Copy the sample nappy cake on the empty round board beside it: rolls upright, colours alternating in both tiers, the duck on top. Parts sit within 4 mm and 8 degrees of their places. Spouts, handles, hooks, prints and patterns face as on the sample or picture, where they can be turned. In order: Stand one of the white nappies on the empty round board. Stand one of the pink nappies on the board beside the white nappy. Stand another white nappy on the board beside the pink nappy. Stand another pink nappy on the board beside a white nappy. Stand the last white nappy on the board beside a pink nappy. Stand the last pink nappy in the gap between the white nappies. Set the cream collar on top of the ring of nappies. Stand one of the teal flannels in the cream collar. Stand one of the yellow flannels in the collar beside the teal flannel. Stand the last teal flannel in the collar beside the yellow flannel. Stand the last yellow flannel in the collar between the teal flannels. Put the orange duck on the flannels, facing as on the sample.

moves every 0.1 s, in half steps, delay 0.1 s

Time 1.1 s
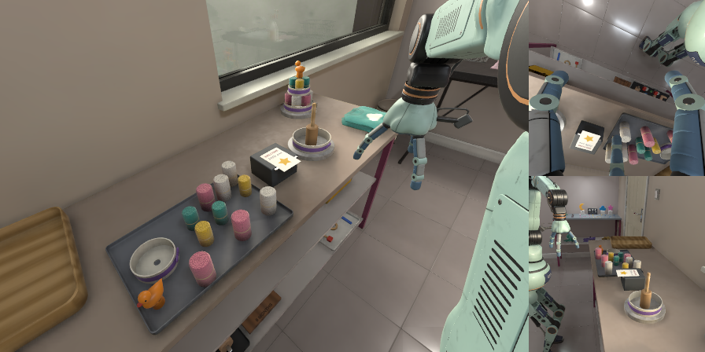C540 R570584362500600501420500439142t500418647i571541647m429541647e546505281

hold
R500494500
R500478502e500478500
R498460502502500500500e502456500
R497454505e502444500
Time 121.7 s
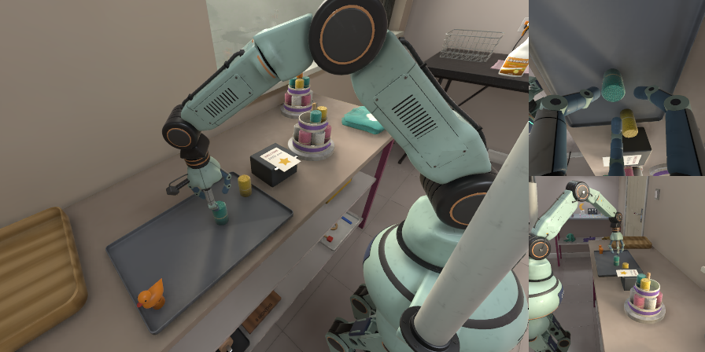C540 R457619373505599514478488597056t500464646i531518646m469518646e528516352

hold
R499514502
R500528500
R500538500
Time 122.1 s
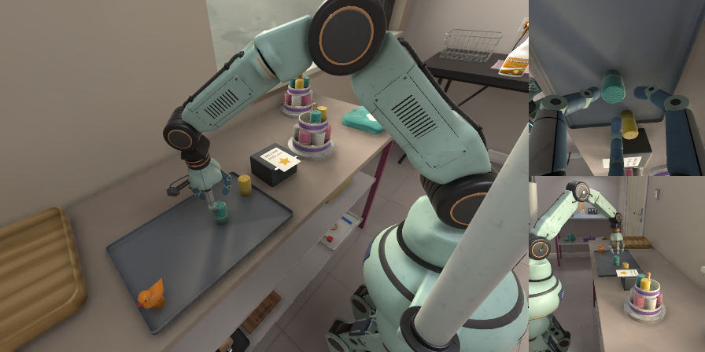C540 R457622373504599514478488597056t500464646i531518646m469518646e527517352

R500540500
R500532500
R500520500
R500510500
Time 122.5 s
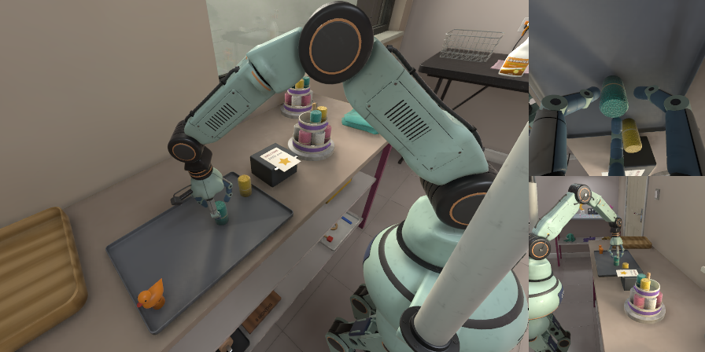C540 R457629373505599514478488597056t500464646i531518646m469518646e524520352

hold
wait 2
Rt500504500i496498500m504498500
hold
Rt500504500i496498500
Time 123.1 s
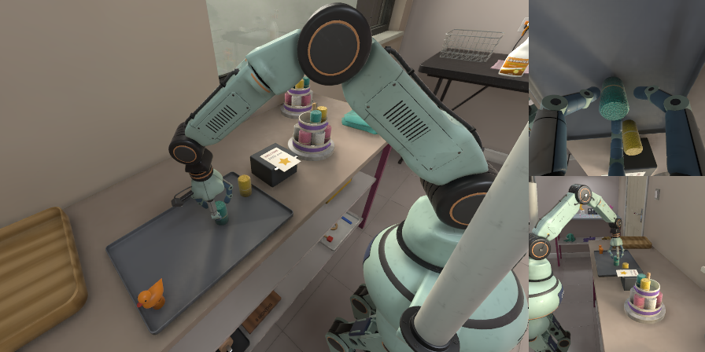C540 R457629373504599514478488597052t500466646i530517646m470517646e524520352

Rt500504500i496498500m504498500
Rt500504500i496498500
Rt500502500i496498500m499500500
Rt500499500i496497500
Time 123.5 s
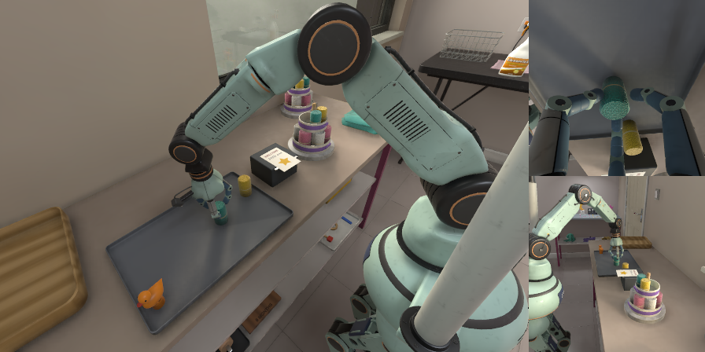C540 R457629373504599514478488597044t500470647i525515646m473516646e524520352

Ri496497500m499500500
Ri496497500
Ri496498500
Ri496498500
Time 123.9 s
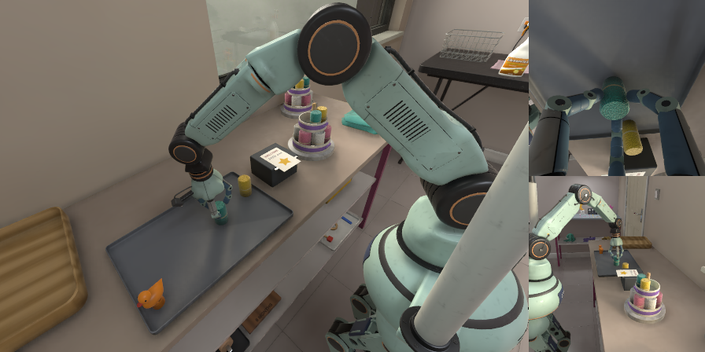C540 R457629373504599514478488597042t500469647i521512647m472516646e524520352

Rt500501500i499500500m501500500
Rt500505498i495497497m506497498
Rt500509497i490494495m511494496
Rt500510497i488493494m513493496
hold
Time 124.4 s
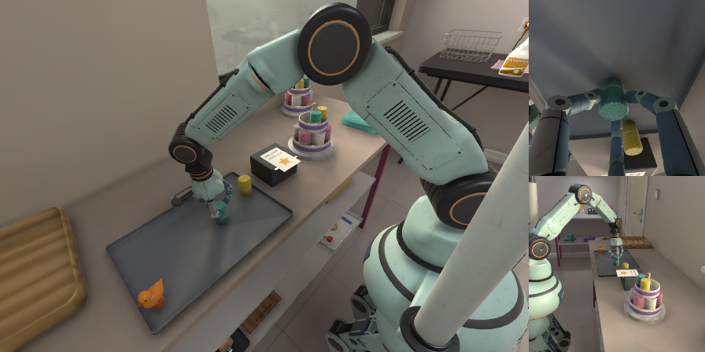C540 R457629373504599514478488597038t500471646i518510646m473515646e524520352

R500494500
R500482500
R503464503m510495497
R506446508
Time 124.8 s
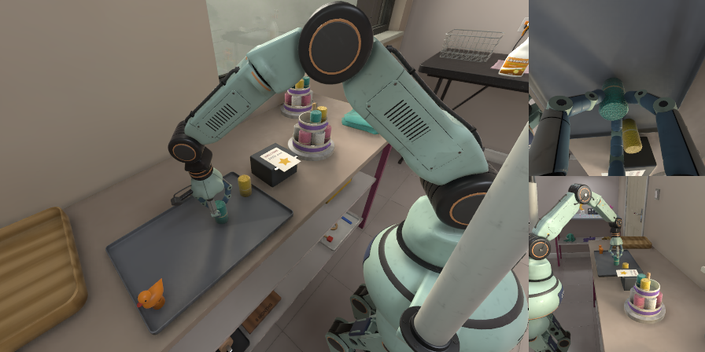C540 R457626373504599514478488597036t500472646i518510646m475514646e526518352

R517434523500504500500
R533430544498510499500
R546436561498514499500
R555450573500516500500
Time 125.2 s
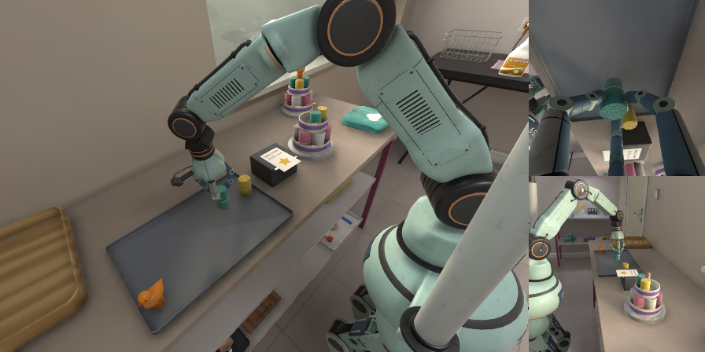C540 R462612380505599513483488598035t500473646i518510646m475514646e535511355

R559460578500516500500
R561468579500514500500
R562470582500516500500
R560470581501516498500
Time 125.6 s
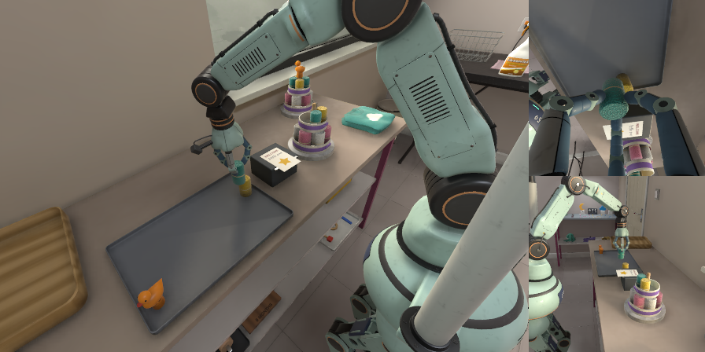C540 R475604397505599512494489599035t500473646i518510646m475514646e545506360

R562470582501516498500
R562470582500516500500
R563472580500516500500m510497497
R560472581501514498500
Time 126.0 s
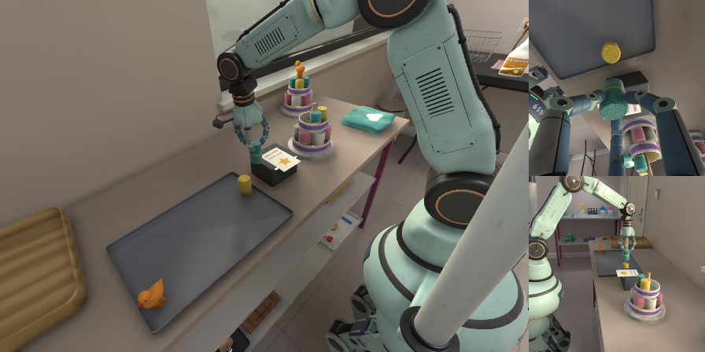C540 R489597415507599510507489599034t500473646i518510646m475514646e552503365

R561470579501514498500
R561470579501516498500
R563470580501516498500
R560472581503516499500
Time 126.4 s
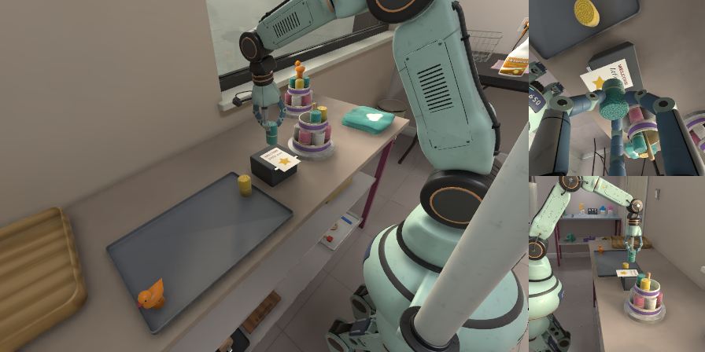C540 R503591432508599509518489598034t500473646i518510646m476514646e557503371

R560470581503516499500
R561470579500514500500
R562472582500514500500
R562472582501516498500
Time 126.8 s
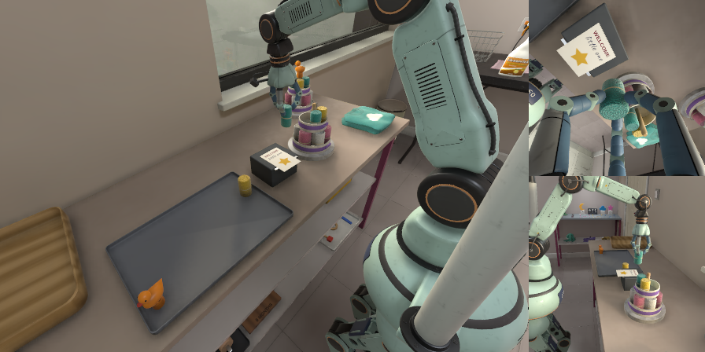C540 R516584450509599508529489595034t500473646i518510646m476514646e560506379

R561472579503516499500
R561472579503516499500
R563472580501516498500
R562476582501514498500
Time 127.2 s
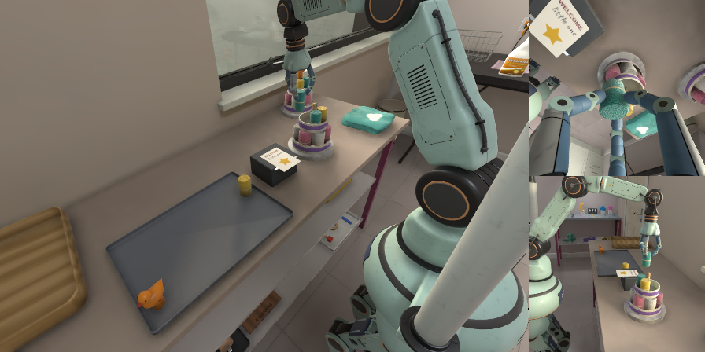C540 R530578468511599507541489591034t500473646i518510646m476514646e563512389

R556490575503514499500
R547512559503512499500
R531524539501510498500
R515526518
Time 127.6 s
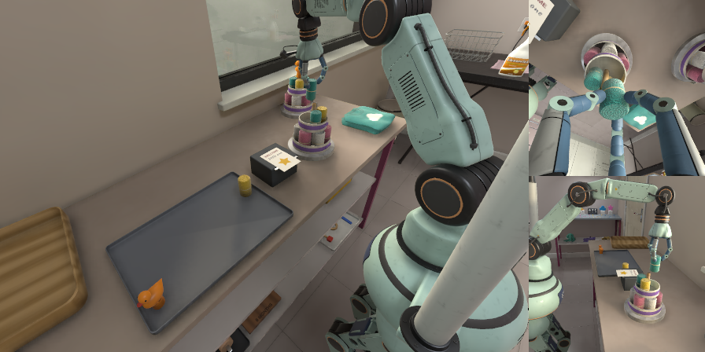C540 R541577483512599506549488586034t500473646i518510646m476514646e565520399

R502520505
R500508500502502501500t501506498i488495495m509496497
hold
hold
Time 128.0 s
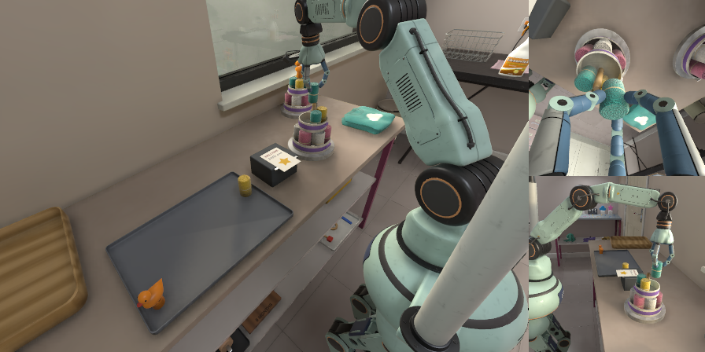C540 R542581484512599507551488585034t500473646i518510646m476514646e565520400

hold
R498506499
R499512497
R499514497
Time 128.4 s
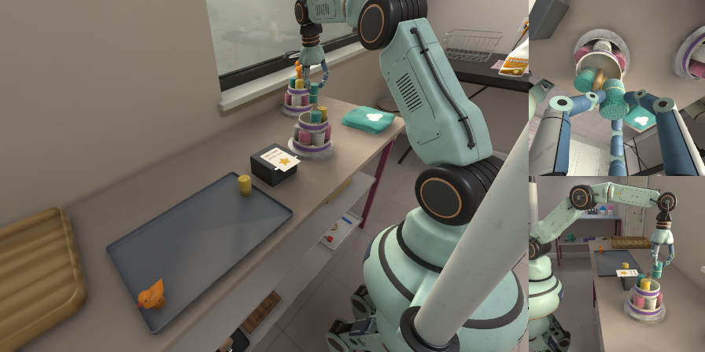C540 R542582484512599507551488585034t500473646i518510646m476514646e565520399

R498512499
R498516499
R500520500
R500524500
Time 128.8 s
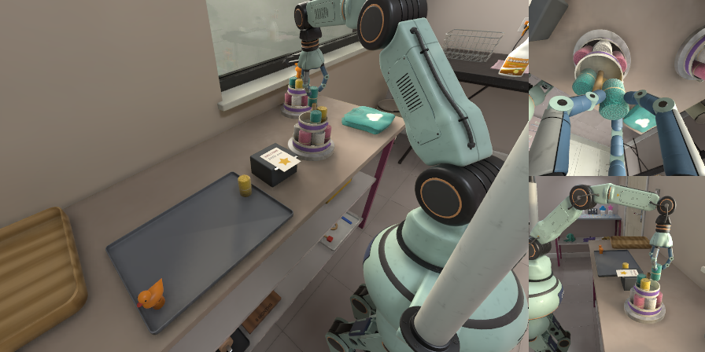C540 R542586484512599507551488585034t500473646i518510646m476514646e565520400

R500530500
R501538498
R500542500
R500542500
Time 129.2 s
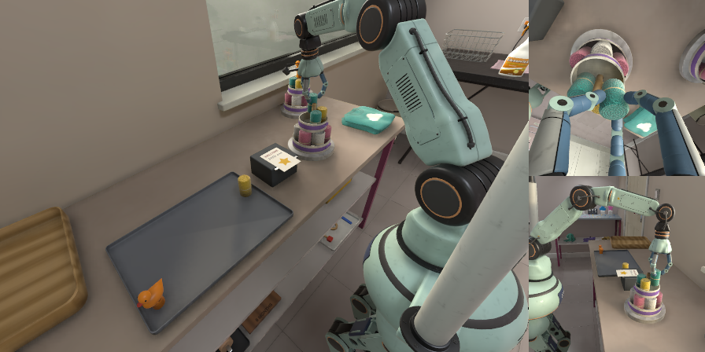C540 R542594484512599507551488585034t500473646i518510646m476514646e565521400

R500540500
R500534500
R500526500
R500518500
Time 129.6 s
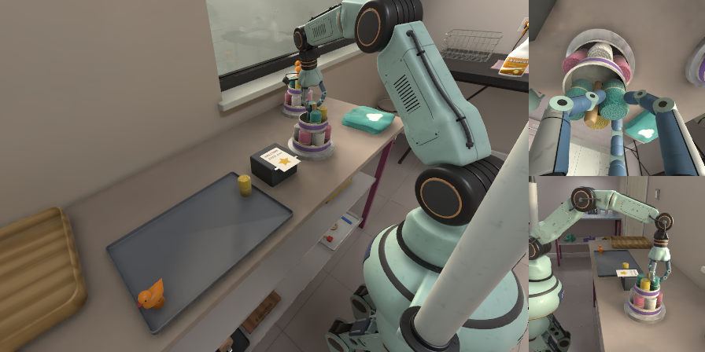C540 R542601484512599507551488585034t500473646i518510646m476514646e564522401

R500512500
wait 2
Rt501505498i491496496m506497498
Rt500502499i497499499m502499499
R500498500t500499500i501501500m499501500
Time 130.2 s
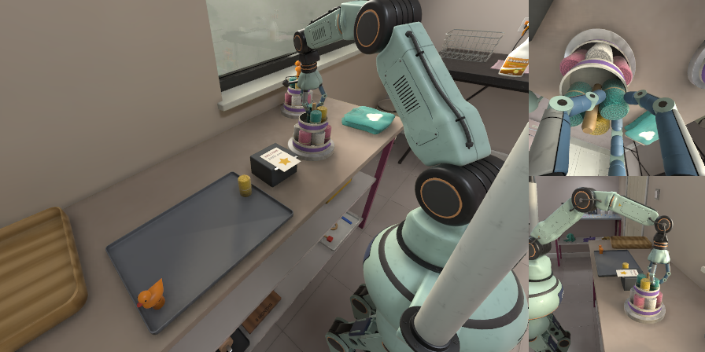C540 R542602484512599507551488585034t500473646i518510646m475514646e564522401

R500496500t500497500i503501500m498502500
R500496500t500495500i504502500m496502500
R500492500t500489500i515509500m491505500
R500484500t500492501i513508501m493503501
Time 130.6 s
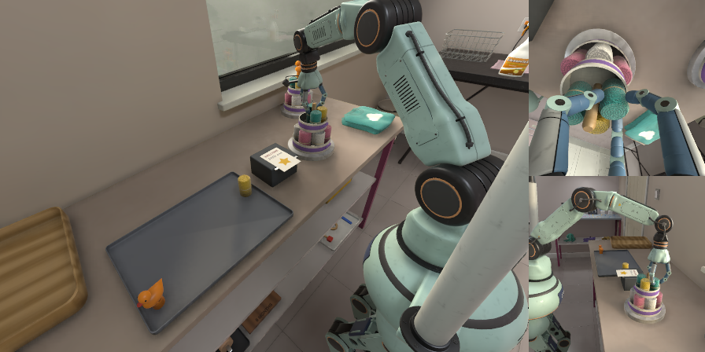C540 R542602484512599507551488585043t500468646i521512646m472517646e564522401

R498472499m497502501
R496454494i503502500
R486442485500498500500
R465452462498490499500
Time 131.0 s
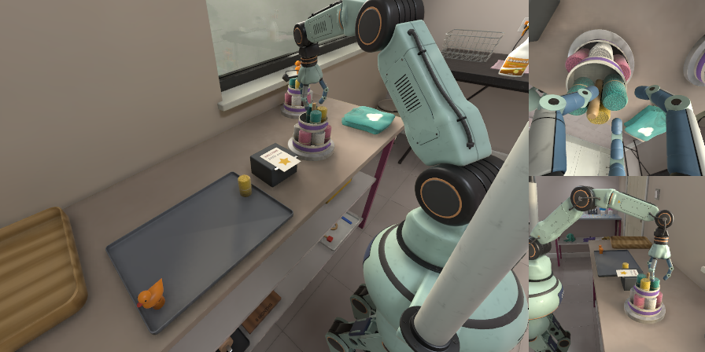C540 R541594483512599507551488585060t500462647i533519647m467519647e564519399

R445474440496480501500
R436500430496474501500
R435520428495474502500
R435530428493474502500
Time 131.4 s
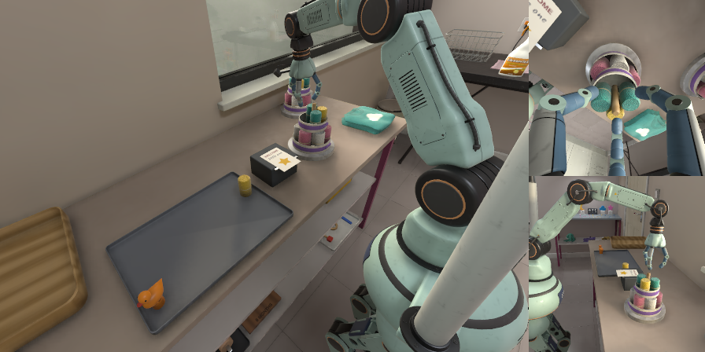C540 R529590470511599507537490592060t500462647i533519646m467519647e561513390

R435532428493472502500
R435530428495472502500
R434530428495474502500
R436532428494474504500
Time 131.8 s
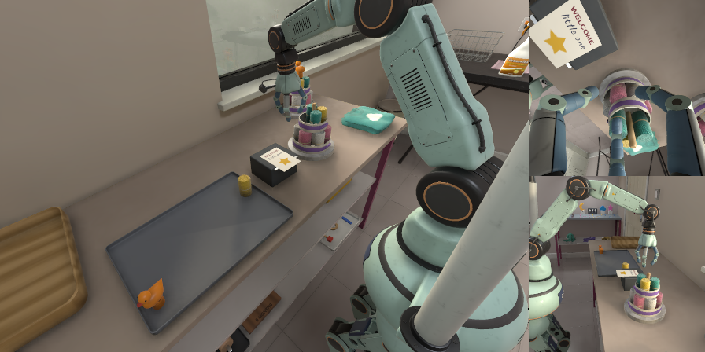C540 R515597454509600505517494598060t500462647i533519646m467519647e556510383

R436532428496474505500
R436530428497474503500
R434532428495472502500
R434532428495472502500
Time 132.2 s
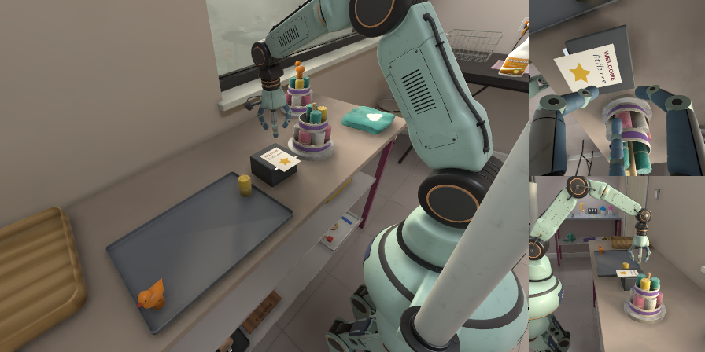C540 R500604438506600503497497600060t500462647i533519646m467519647e550510377

R436532428497474503500
R436532428496474505500
R436530428496472505500
R436530428497472503500
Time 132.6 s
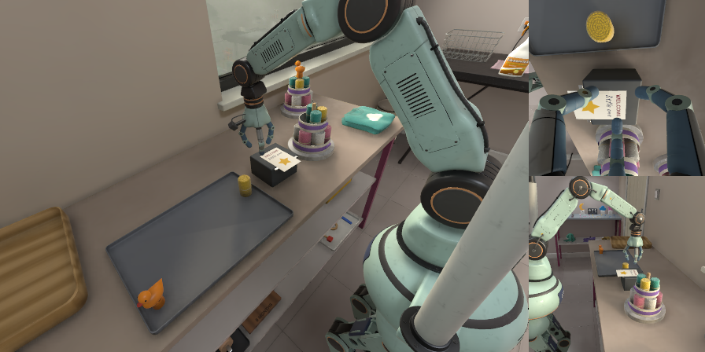C540 R486611422503600502477499597060t500462647i533519646m467519647e544511373

R436532428497474503500
R444528437497478503500
R454522450499482504500
R468516465499486504500
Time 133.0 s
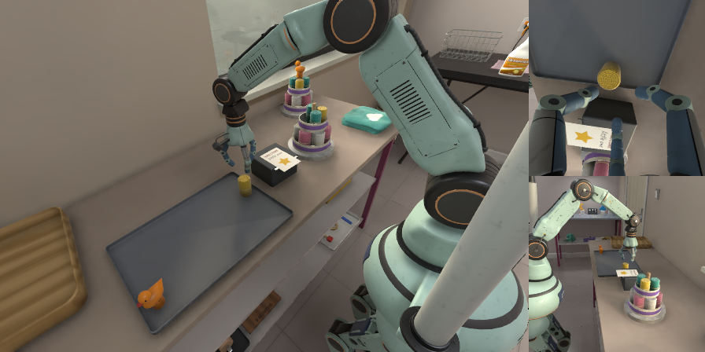C540 R473617407501600501459500591060t500462647i533519646m467519647e537514369

R480510478499490502500
R491504490
hold
hold
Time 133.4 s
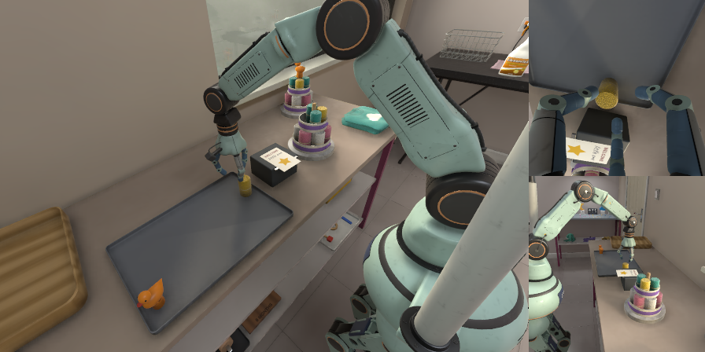C540 R469619403500600501454500589060t500462647i533519646m467519647e535515368

R502500501
R502502501
R502512501
R501524503
